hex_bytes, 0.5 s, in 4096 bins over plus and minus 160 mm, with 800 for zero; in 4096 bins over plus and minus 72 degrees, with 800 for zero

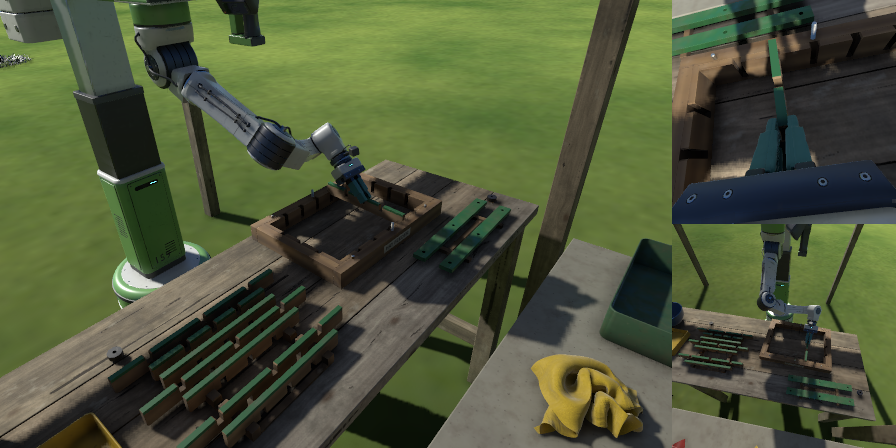R 74 673 1231, 51 72 -47, -67 -1 -74, 12. Base. Camera 748, -1 53 85, 100 2 0

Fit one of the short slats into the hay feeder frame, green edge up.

71B7FE8D98098397FFFFF800800800
